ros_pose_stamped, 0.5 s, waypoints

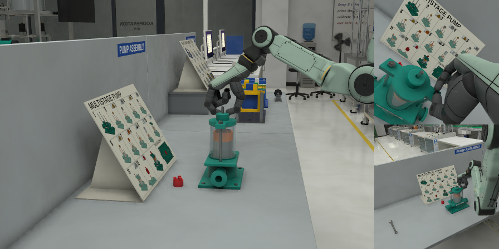R 584 -215 183, 0 1 -100, 100 0 0, 1, tips 20 42 129, 25 68 132, 8 54 76, -13 51 68. Base. Camera 437 1217 448, 18 -96 -20, -98 -18 -1
pose: {position: {x: 0.5841, y: -0.2152, z: 0.1828}, orientation: {x: -0.707, y: -0.708, z: -0.002, w: 0.003}}
gripper: {position: 0.0005}
thumb: {thumb_x: 0.0202, thumb_y: 0.0415, thumb_z: 0.1290}
index: {index_x: 0.0253, index_y: 0.0681, index_z: 0.1317}
middle: {middle_x: 0.0081, middle_y: 0.0542, middle_z: 0.0757}
ring: {ring_x: -0.0133, ring_y: 0.0512, ring_z: 0.0675}
base: {forward: 0.0000, left: 0.0000, turn_left: 0.000}

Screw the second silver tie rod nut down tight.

pose: {position: {x: 0.5841, y: -0.2151, z: 0.1823}, orientation: {x: -0.708, y: -0.706, z: -0.002, w: 0.003}}
gripper: {position: 0.0053}
thumb: {thumb_x: 0.0222, thumb_y: 0.0392, thumb_z: 0.1289}
index: {index_x: 0.0243, index_y: 0.0741, index_z: 0.1315}
middle: {middle_x: 0.0081, middle_y: 0.0522, middle_z: 0.0849}
ring: {ring_x: -0.0132, ring_y: 0.0480, ring_z: 0.0757}
base: {forward: -0.0002, left: 0.0000, turn_left: 0.000}
